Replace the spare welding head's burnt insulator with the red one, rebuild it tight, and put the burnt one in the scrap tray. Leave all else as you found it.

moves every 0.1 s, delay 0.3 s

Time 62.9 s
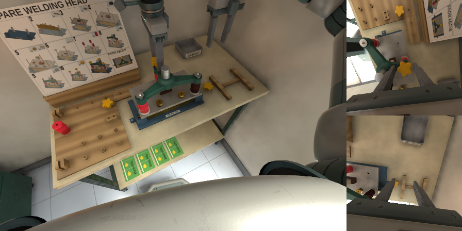C559 R545594397500600500589500545063e608539340 L484595364500600500464500593063e422498313

R499499499 L499499499500569499500
L499499499500572500500e489524509
L499499499500573500500e490523508
L499499499500574500500
L499500498500574500500e493521507
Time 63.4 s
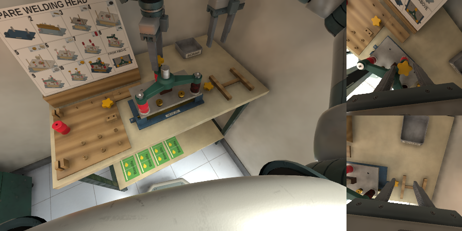C559 R545594397500600500589500545063e608539340 L484594365500600500528500596063e418503315

L499499499500574500500
L499500499500574500500
L499499499500574500500e495520506
L499500499500573500500
L499499499500573500500e498516505
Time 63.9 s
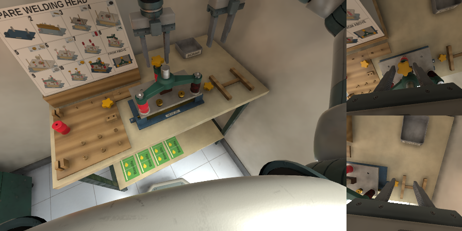C559 R546594397500600500589500545063e608539340 L484594365500600500598500520063e414511318

L499499499500574500500
L498499499500574500500
L499499499500574500500e498517504
L499499499500574500500
L499499499501574500500e500512503
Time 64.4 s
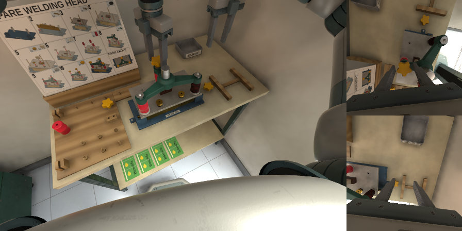C559 R545594397500600500589500545063e608539340 L484595365500600500563500423063e412519320

L499500499501574500500
L499499498500574500500e500513503
L499499499500574500500
L499499499500573500500e501511503
L499500499500573500500
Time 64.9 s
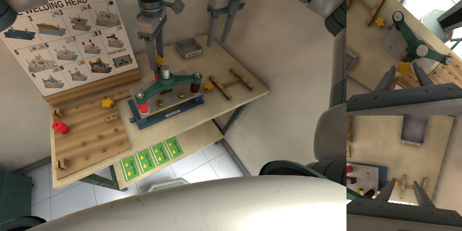C559 R546594397500600500589500545063e608539340 L484594365500600500471500404063e410525321

L499499499500572499500
L499499499500571499500e500510502
L499499499500570500500
L499499499501562500500
L499499498500541500500
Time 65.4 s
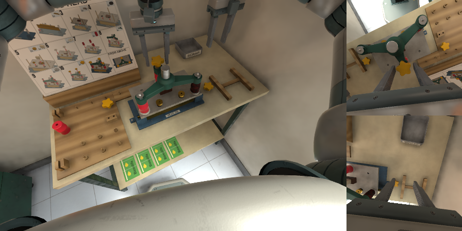C559 R545594397500600500589500545063e608539340 L483595365500600500400500491063e410530322

L499499498
hold
hold
hold
L500499499500500500460
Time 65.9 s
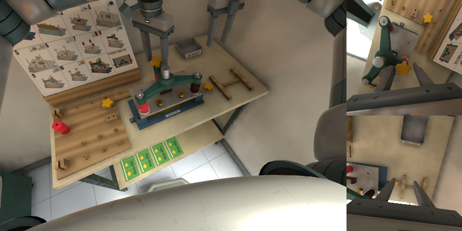C559 R546594397500600500589500545063e608539340 L483594365500600500416500554063e410532322

L499499499500500500460
L499499499501500500460
L499499499501500500490
L499499499500498500490
L499499499500481500490e502497500
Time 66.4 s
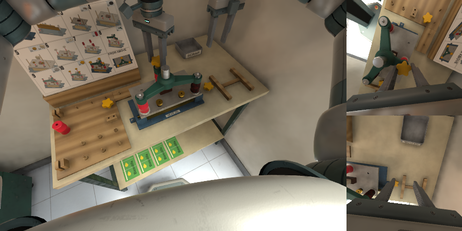C559 R546594397500600500589500545063e608539340 L483595365500600500416500555047e410532322

L499499498501459500500
L499499498501440500500
L499499498500431500500e501492499
L499499498500428500500
L499499498500427500500
L500499498500427500500e503491499
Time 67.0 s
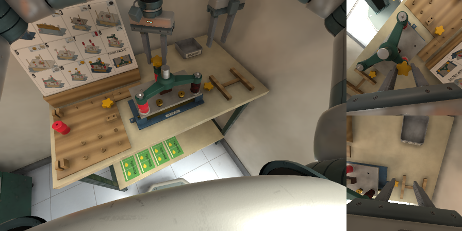C559 R546594397500600500589500545063e608539340 L483594365500600500402500520047e410531322

L500499498500427501500
L500499498500426501500e504488498
L500499498500426501500
L500499499500426501500e507488499
L500499499500427500500
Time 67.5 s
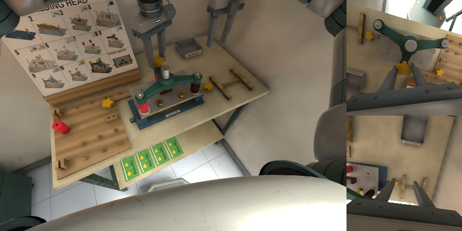C559 R546594397500600500589500545063e608539340 L484594365501600500444500417047e410527321

L500499499499427500500e506487498
L500499499499426500500
L500499500499426500500
L500499500499426500500e508487498
L500499500499426500500
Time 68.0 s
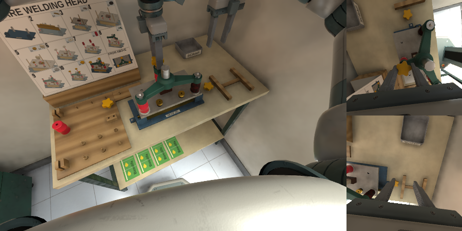C559 R546594397500600500589500545063e608539340 L484594365500600500546500411047e411521320

L500499500499426500500
L499499500499426500500e508486497
L499499500499427500500
L499499500500427499500e510483496
L499499500500427499500
